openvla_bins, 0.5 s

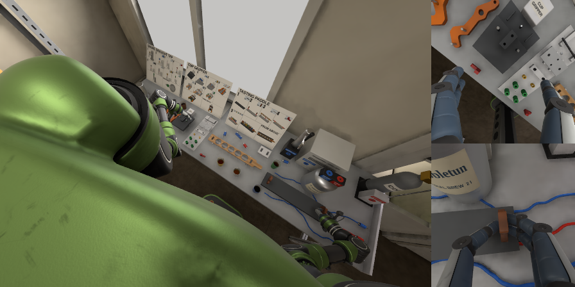R 622 395 835, 41 -8 91, 81 49 -33, 7, tips 0 -12 145, 12 12 146, -12 11 147. L -253 -169 1017, 0 41 91, 100 -8 4, 126, tips 0 75 145, 12 -74 147, -12 -74 147. Base. Camera 990, 0 -45 -89

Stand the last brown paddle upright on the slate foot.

128 132 136 128 128 128 0 128 127 129 128 128 128 128 127 127 128 128 128 128 128 128 255 128 128 128 128 128 128 128 128 128 128 128 128
